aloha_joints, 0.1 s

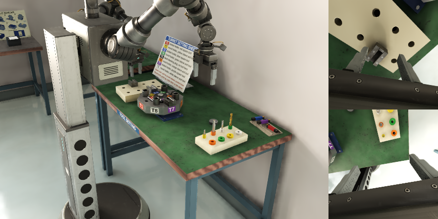R joints -19 137 10 128 -50 25 150, 384 -425 352, 0 0 -100, 0 -100 0, 110. L joints 100 43 -124 124 -63 -8 -83, 416 295 144, 0 -1 -100, -94 -33 0, 65. Torso joints 814. Base. Camera -513 -1501 889, 48 75 -45, 84 -54 0
[1.753, 0.745, -2.160, 2.162, -1.101, -0.136, -1.457, 0.59, -0.325, 2.385, 0.176, 2.240, -0.871, 0.429, 2.612, 1.00, 0.814, 0.000, 0.000, 0.000]

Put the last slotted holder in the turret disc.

[1.744, 0.821, -2.177, 2.141, -1.093, -0.148, -1.876, 0.59, -0.324, 2.386, 0.175, 2.239, -0.872, 0.431, 2.611, 1.00, 0.814, 0.000, 0.000, 0.000]
